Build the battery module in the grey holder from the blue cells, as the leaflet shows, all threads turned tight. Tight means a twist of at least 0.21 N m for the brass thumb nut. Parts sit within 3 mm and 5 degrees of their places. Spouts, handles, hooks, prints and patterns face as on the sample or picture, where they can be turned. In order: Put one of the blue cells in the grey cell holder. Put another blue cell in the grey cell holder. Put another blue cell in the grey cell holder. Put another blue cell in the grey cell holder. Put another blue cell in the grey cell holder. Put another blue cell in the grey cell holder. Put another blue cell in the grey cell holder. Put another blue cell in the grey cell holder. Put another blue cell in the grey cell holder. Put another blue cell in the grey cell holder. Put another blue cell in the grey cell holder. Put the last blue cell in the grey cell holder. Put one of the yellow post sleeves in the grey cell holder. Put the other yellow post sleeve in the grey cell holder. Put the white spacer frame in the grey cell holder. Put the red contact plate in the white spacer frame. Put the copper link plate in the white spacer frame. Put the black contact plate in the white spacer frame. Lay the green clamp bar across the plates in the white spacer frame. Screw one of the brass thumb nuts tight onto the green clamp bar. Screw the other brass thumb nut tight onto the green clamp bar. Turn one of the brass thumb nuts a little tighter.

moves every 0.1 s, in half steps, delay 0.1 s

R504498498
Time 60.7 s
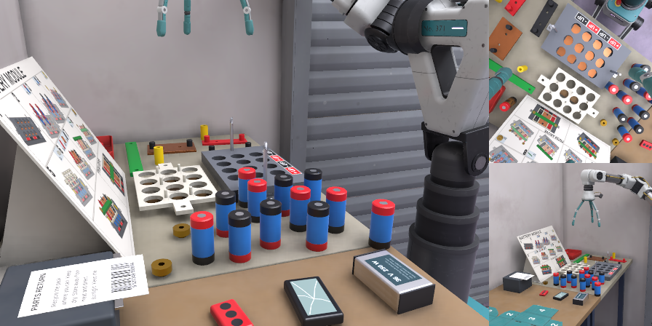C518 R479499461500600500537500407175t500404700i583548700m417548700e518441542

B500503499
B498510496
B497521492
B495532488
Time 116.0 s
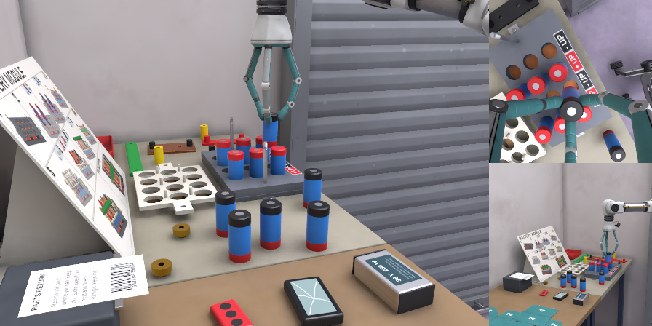C518 R513545467500600500573500432025t500482698i517509699m483510699e587474523

R504528498
hold
hold
hold
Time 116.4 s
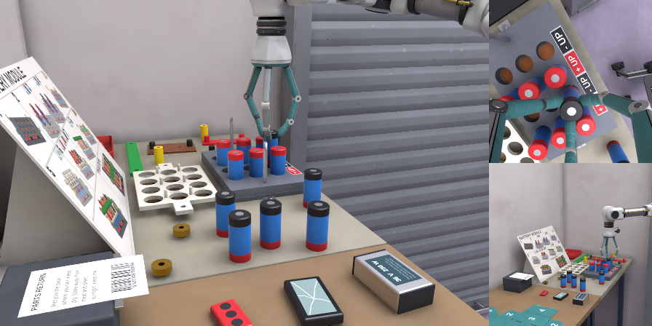C518 R514553467500600500574500432025t500482698i517509699m483510699e586476523

R499498498497500499500
R499500498496500497500
R499506498i470484486m530484486
R501512497
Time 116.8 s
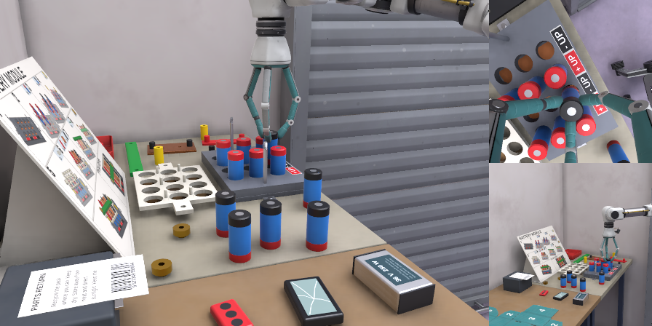C518 R513553467500600499574499432025t500482698i517509699m483510699e586476523

R502518499
R502522499
R504520498t500521493i469484486m531483486
R504514498
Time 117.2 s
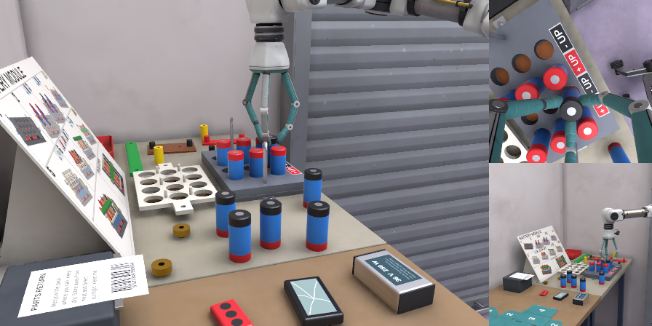C518 R513556467501600498573498432025t500482698i517509698m483510699e586478523

R504506498
hold
hold
hold
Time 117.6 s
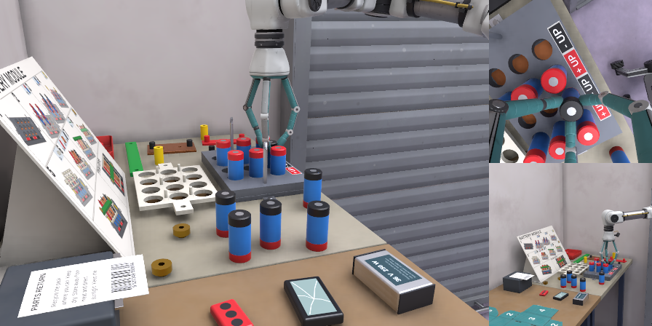C518 R513559467501600498574498432025t500482698i517509698m483510699e586478524

Rt500515495i476488491m524487491
Rt500505499i492496498m508496498
Rt500499500i501500500m499500500
R501494497t500499500i501500500m499500500
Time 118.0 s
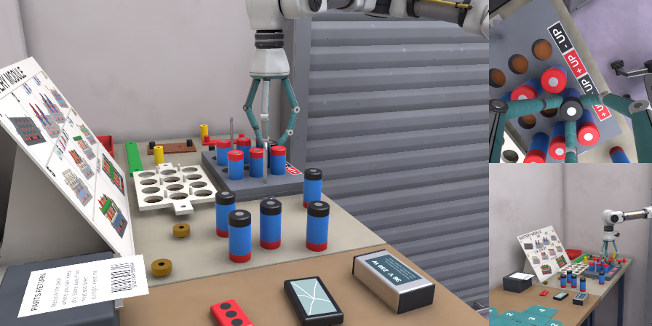C518 R513559467501600498573498432026t500482698i517510699m482510699e586479524

R501486497t500498500i501501500m499501500
R502472495t500501500i499500500m501500500
R508450485t500498500i502501500m498501500
R516434469t500497499i503502499e497474490
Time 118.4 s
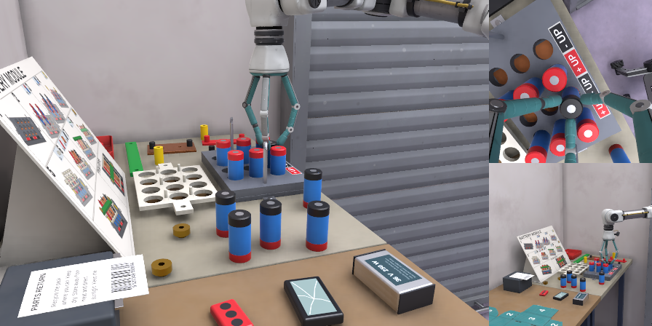C518 R513556467501600498573498432030t500480698i519511699m481511699e586478524

R530432440t500497500m498501500e494466485
R540444412t500497501i502501500m498501500e484462474
R549466391503500501500t500497501i501501501m498501500
R553486380t500497501i501501501
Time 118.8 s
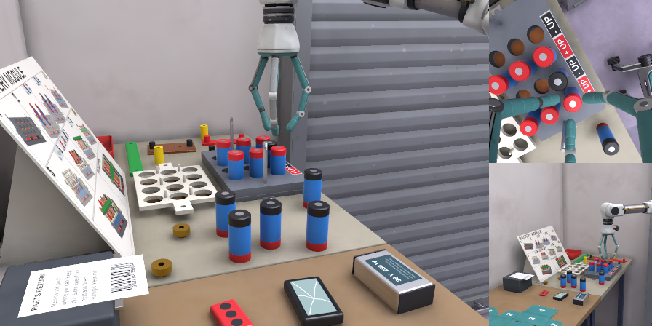C518 R518546457501600498574498432037t500476699i522513699m478512699e585473521

R555502377m499501500
R555514379e459482451
R549528394500500500500e465486458
R539540414
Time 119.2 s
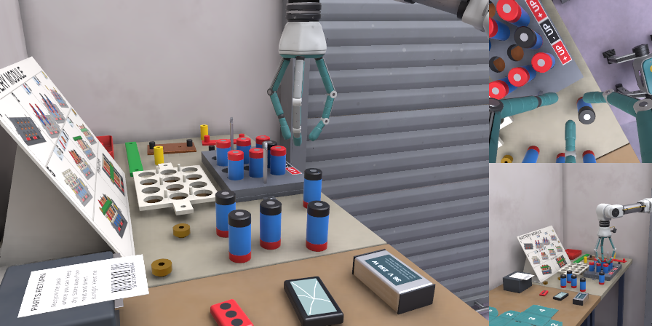C518 R527547437500600500574500432040t500474699i523513699m477513699e578468513

R526542446
R514534470498500501500
R508520489
R504508495
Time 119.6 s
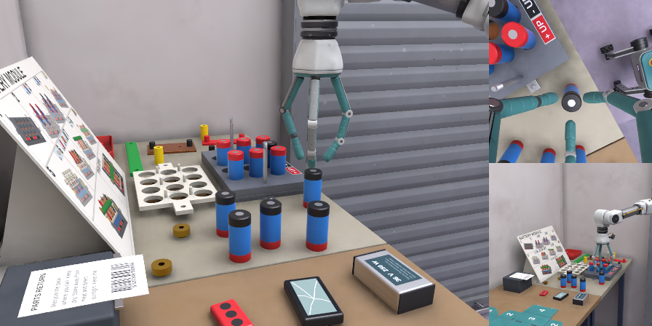C518 R531554428500600500573500432040t500474699i523513699m477513699e573468507

hold
hold
hold
hold
R501510497
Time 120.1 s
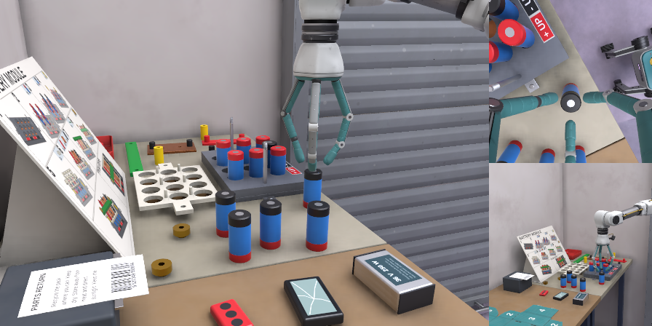C518 R531555427500600500574500432040t500474699i523513699m477513699e573469508

R501522497
R501532497
R501532497t500502500i498499500m502499500
R502522499t500504500i496498500m504498500
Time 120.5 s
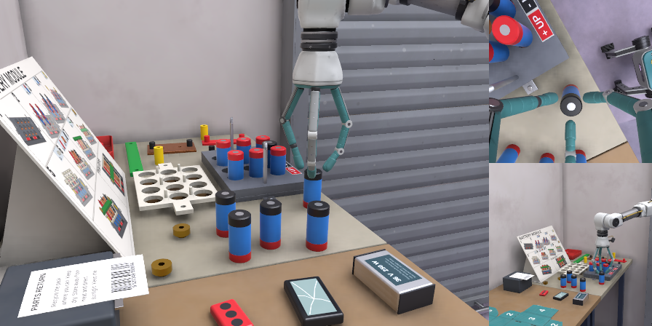C518 R530558427500600500574500432040t500474699i523513699m477513699e573470508

R504512498t500505500
Rt500504500i496498500m504498500
Rm503498499
Rt500509497i487492496m513493496
Rt500518493i476486490m524486490
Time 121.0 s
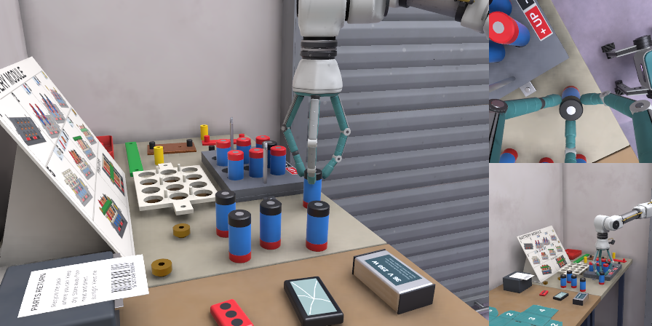C518 R531561427500600500574500432030t500479699i519511699m481511699e572472508

R502486499t500525491i468482486m532482486
R501472502t500523492i469483486
R498444510501502502500i469482486m531482486e515478508
R493422522501506502500e523472513
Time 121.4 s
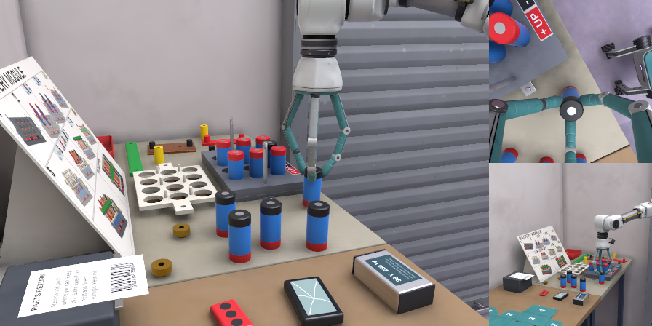C518 R530560427500600500574500432025t500482698i517510699m483510699e572471508

R484406547500512500500t500521492e536470526
R474404572500518500500
R466414596500524500500
R462428610500526500500
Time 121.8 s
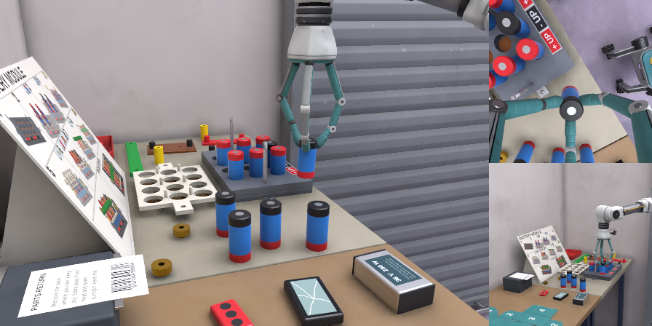C518 R528546434499600500570500428025t500482698i517510699m483510699e578467512

R460438618502528499500e543508543
R457444621502530499500e539504536
R457444621502530499500i468483486e534504530
R457446621502530499500e529506526
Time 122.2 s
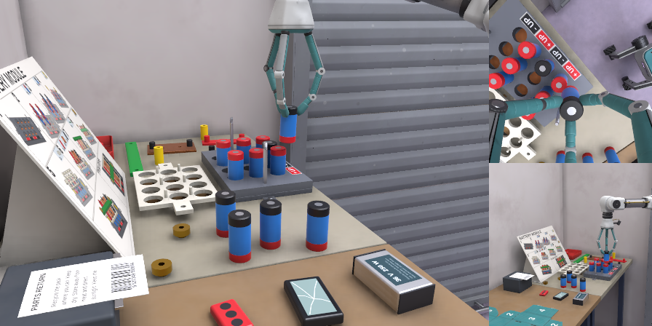C518 R520535453500600499557500418025t500482698i517510699m483510699e585467519

R457450621503530501500e524506521
R456458620501530502500e521508518
R460484611501528502500e515510515
R466516596501524502500
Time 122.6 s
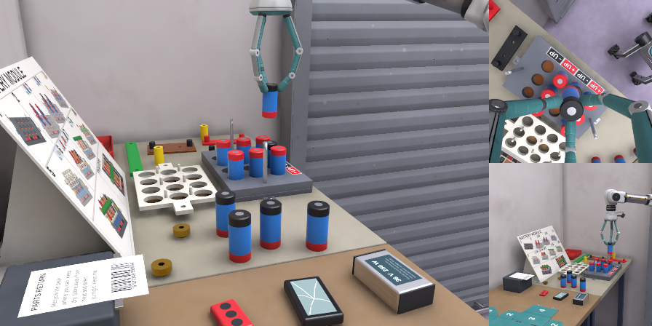C518 R512527474500600499542500409025t500482697i517510699m483510699e590468523

R475564569503518501500t500521493i468483485m532483485
R484598542503512501500
R494612519
R501606506e502538512
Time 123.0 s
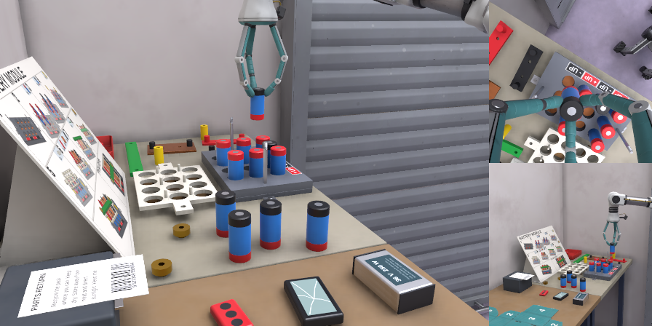C518 R507535488500600500531500405025t500482698i517510699m483510699e591472526

R504580500
R504554498
R503528496
hold
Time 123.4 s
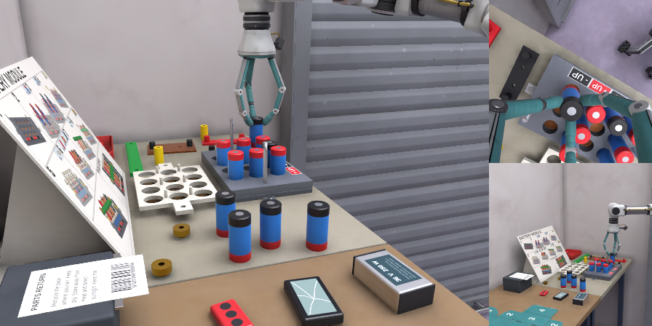C518 R507551489500600500530500405025t500482698i517510699m483510699e591477527

hold
hold
R502496499495500498500
R502498499492500497500
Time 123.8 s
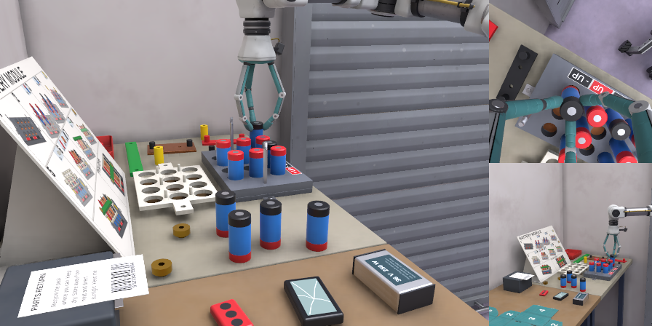C518 R507553489500600500530500405025t500482698i517510699m483510699e591478528

R500498500
R502500499
R503504496
R503510496
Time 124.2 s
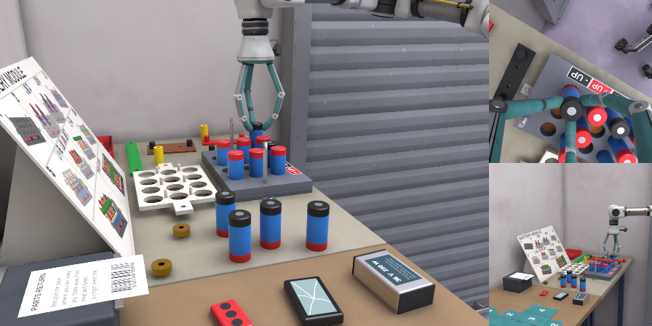C518 R507553489501600497530497405025t500482698i517510699m483510699e591479528

R504518498
R502522499t500520494i467483485m533483485
R502520499
R502514499
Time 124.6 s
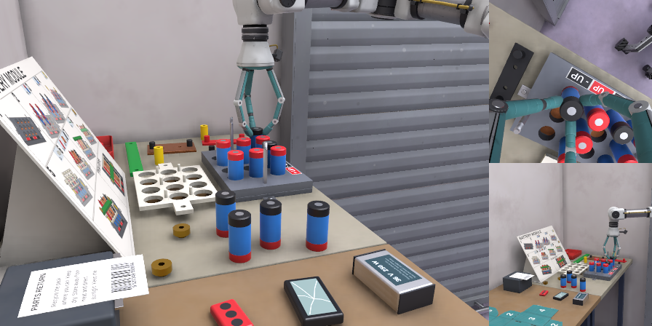C518 R507557489501600497530497405025t500482698i517510699m483510699e591480528

hold
R504502498t500519494i469484486m531484486
Rt500518494i470485487m530485487
hold
hold
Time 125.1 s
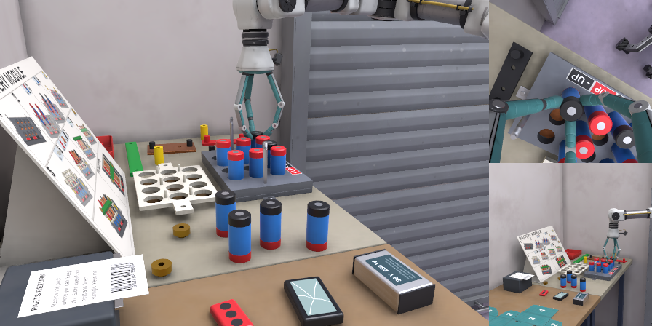C518 R507559489501600497530497405025t500482698i517510699m483510699e591481528

Rt500513496i477489491m523489491
R504494498t500504499i492496498m508496498
Rt500499500i501500500m499500500
Rt500499500i501501500m499501500
R501484497t500498500i501501500m499501500
R501468493500504500500t500501500i499500500m501500500
R500442478500518500500t500497500i502501500m498501500e492476488
R497426454500536500500i503501500e485466481
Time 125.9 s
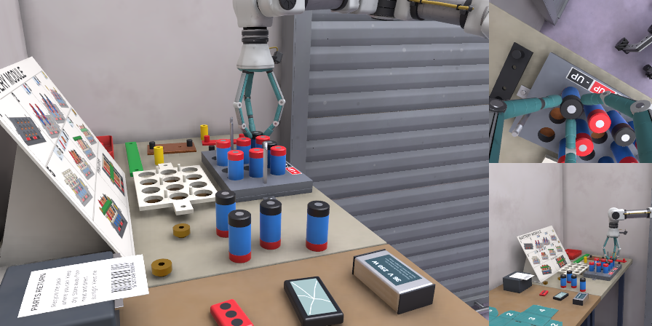C518 R507557489501600497529497404031t500480698i519512699m481512699e591480528

R490430420500566500500t500496500i503502500m497501500e468456465
R484448387502594499500t500497501i502501500m498501500e454456450
R481470363502614499500t500497501i501501500m498501500e439456435
R478488354502624499500i501500500e434458424
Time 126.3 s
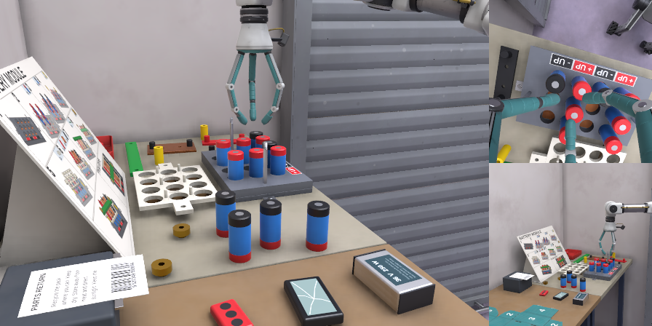C518 R505546478500600497498497400037t500476699i522513699m478513699e587473523

R478496349500628500500e435460419
R478500349500628500500t500499500e432464409
R478502349500630500500e434464399
R478502349500630500500e437466391
